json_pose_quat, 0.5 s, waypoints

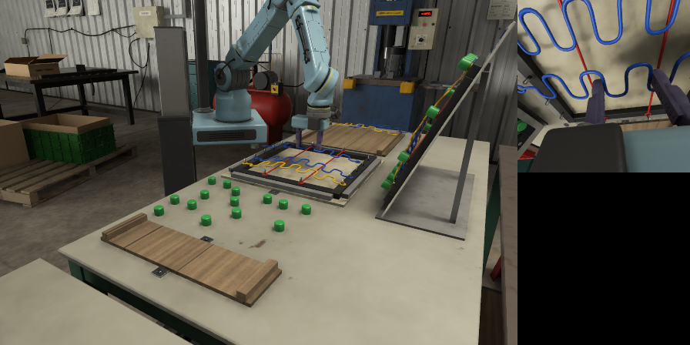R 270 -472 70, 0 0 -100, -78 63 0, 53. Base. Camera -49 -1451 375, 14 92 -36, 99 -15 0
{"arm": {"position": [0.270, -0.472, 0.070], "rotation": [0.002, -0.432, 0.902, 0.001], "gripper": 0.053}, "base": [0.000, 0.000, 0.000]}

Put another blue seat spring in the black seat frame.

{"arm": {"position": [0.270, -0.471, 0.051], "rotation": [0.000, -0.428, 0.904, -0.003], "gripper": 0.043}}
